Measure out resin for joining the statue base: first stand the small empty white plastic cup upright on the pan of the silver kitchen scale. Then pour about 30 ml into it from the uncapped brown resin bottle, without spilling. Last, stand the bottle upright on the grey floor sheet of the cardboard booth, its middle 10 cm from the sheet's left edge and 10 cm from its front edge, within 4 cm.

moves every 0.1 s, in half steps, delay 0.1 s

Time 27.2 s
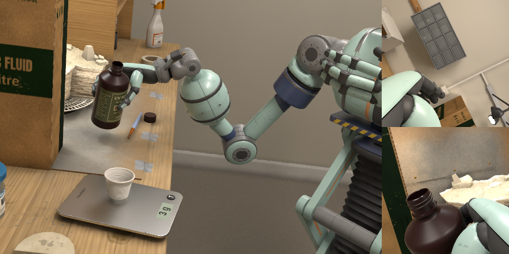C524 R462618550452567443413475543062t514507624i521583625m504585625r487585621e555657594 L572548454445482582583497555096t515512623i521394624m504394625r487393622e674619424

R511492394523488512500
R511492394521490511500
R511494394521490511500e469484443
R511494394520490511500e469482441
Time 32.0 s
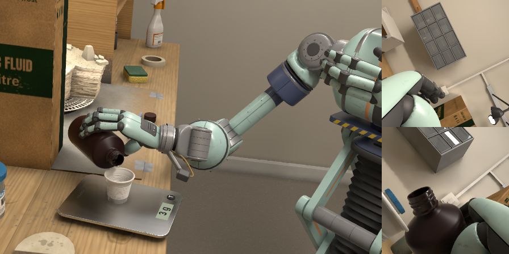C524 R463624501413548509451418469061t517507624i521583625m504584626r487584621e540648581 L572548454445482582583497555096t515512623i521394624m504394625r487393622e674619424

R503496503502500501500
hold
R504496501501500503500
hold
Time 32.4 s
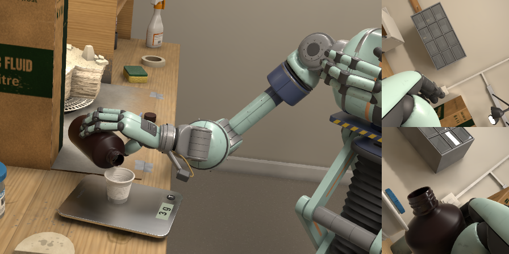C524 R463624501413548509452418468061t517507624i521583625m504584626r487584621e540648581 L572548454445482582583497555096t515512623i521394624m504394625r487393622e674619424

hold
hold
hold
R501496503502500501500
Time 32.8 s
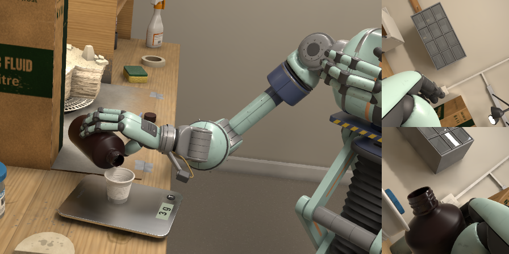C524 R463624501412547509452418468061t517507624i521583625m504584626r487584621e540648581 L572548454445482582583497555096t515512623i521394624m504394625r487393622e674619424

R501494503504500501500
hold
hold
hold
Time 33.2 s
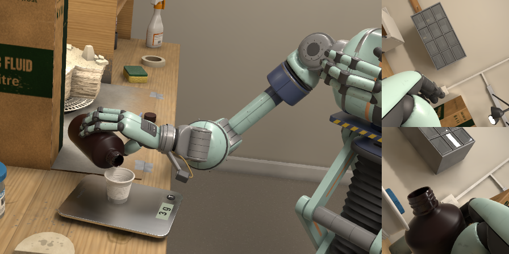C524 R463624501412547510453418467061t517507624i521583625m504584626r487584621e540648581 L572548454445482582583497555096t515512623i521394624m504394625r487393622e674619424

hold
R504496501501500503500
hold
R503496503502500501500
